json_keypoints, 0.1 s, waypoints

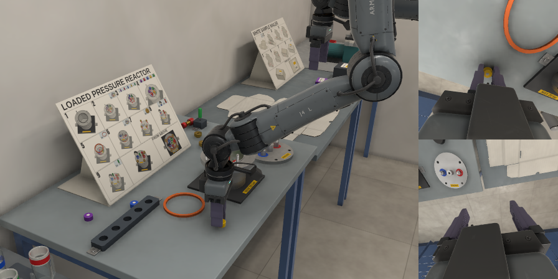R 200 -270 1100, 0 0 -100, 0 -100 0, 94. L 254 332 841, 0 1 -100, 24 -97 -1, 21. Base. Camera -163 1182 1510, 42 -80 -43, -88 -47 1
{"right": {"points": [200.3, -270.0, 1219.9, 200.3, -213.0, 1099.9, 200.3, -327.0, 1099.9]}, "left": {"points": [254.3, 331.7, 961.2, 259.0, 312.3, 841.1, 249.0, 352.4, 841.3]}, "base": [0.0, 0.0, 0.000]}

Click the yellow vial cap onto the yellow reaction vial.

{"right": {"points": [200.2, -269.8, 1219.8, 200.2, -212.8, 1099.8, 200.2, -326.8, 1099.8]}, "left": {"points": [277.9, 252.4, 1056.6, 288.1, 238.4, 936.5, 267.9, 267.7, 936.6]}, "base": [0.2, 0.0, 0.001]}
